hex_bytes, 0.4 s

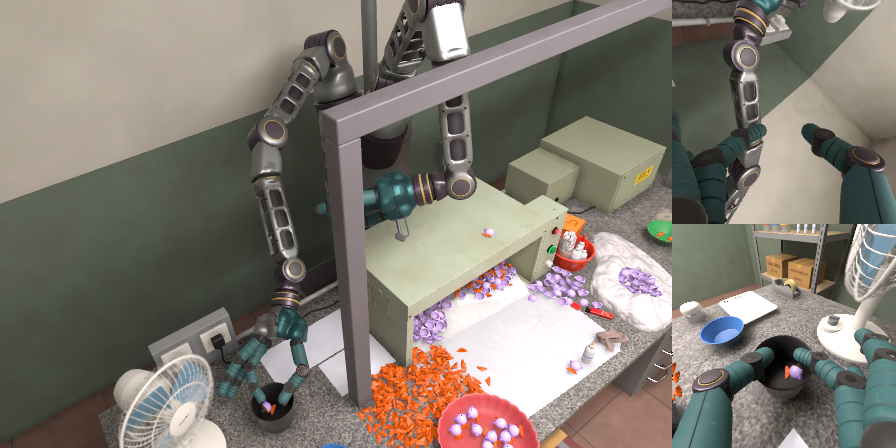R -256 1190 742, -13 43 -90, -99 1 15, 33, tips 0 -32 232, 37 128 230, 0 29 235, -37 129 230. L -74 823 1059, -97 25 6, -22 -70 -68, 60, tips 0 46 232, 37 -164 207, 0 -43 235, -37 -164 207. Camera 1293, -4 63 77, 100 7 0

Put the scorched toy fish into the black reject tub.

8707F67B9800800800D2F8007F180280094472980080080080094D715800800800800800800B2F800800800800800800800800800800800800
